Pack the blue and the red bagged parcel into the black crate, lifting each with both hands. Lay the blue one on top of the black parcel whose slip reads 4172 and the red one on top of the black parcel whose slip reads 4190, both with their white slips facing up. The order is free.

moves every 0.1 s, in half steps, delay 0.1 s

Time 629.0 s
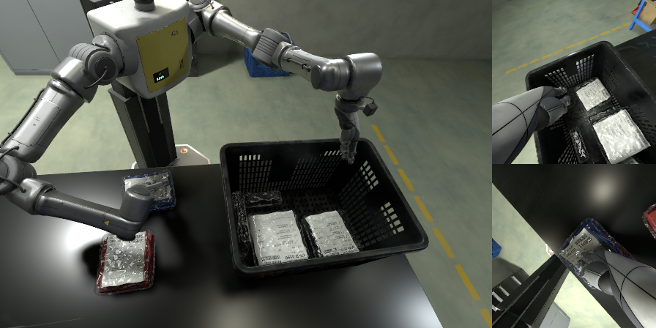C553 R432691375462504593508600499036t530604601i528653608m504661615r482655608e364650336 L571629356453582468418445481038t530396601i528348609m505335610r481343605e533604442

R571502486i505505491m505515480r499504492e566506481
R561502488i504502496r498504491
R548498489m505513480r498505489
R526480494i504502498m504513481r498505491
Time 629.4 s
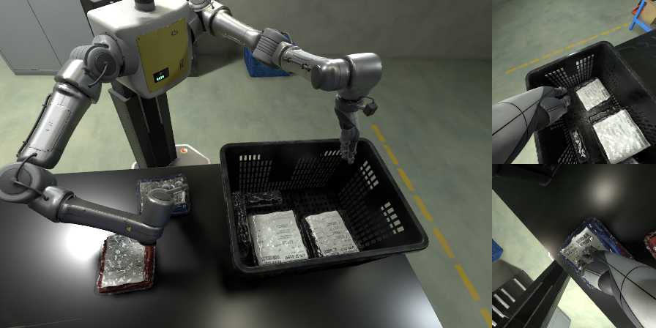C553 R446691372462505592508600499039t530604601i529656601m505665612r482656604e377652332 L571629356453582468418445481038t530396601i528348609m505335610r481343605e533604442

R510458500i504502499m504513480r498507490
R498432510m503512480r498503497
R492416517i499499503r500498506
R489420520i497498504m499500500r501494511
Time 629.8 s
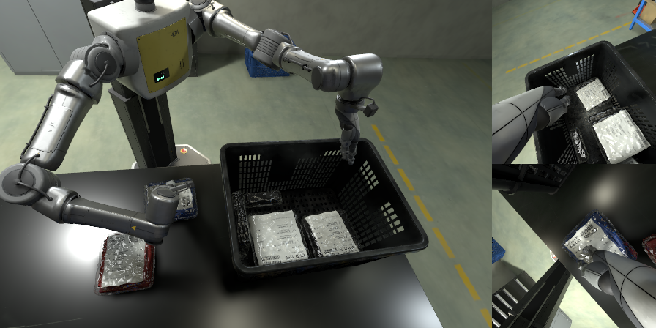C553 R449683372463505593510600498046t530604601i533658599m508676596r480663593e379649331 L571629356453582468419445481038t530396601i528348609m505335610r481343605e533604442

R489436522i496498504m497493511
R492462515i497498503m496492513r501496505
Rm497494509
Ri500499501m499498502
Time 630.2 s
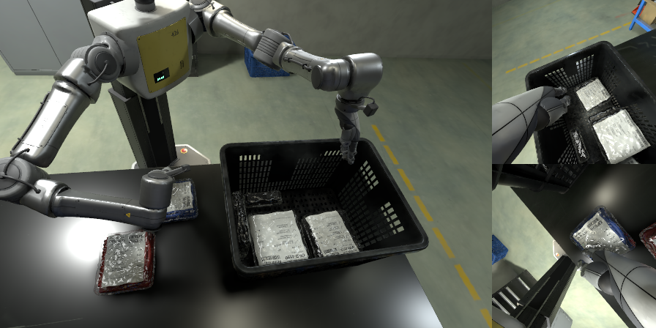C553 R448670376463506593511599498042t530604601i529656603m506670605r481657604e376643330 L571629356453582468418445481038t530396601i528348609m505335610r481343605e533604442

hold
Rm500499501 L495500505
Rm500498502 L481504493500498500500
L462512477502496500500
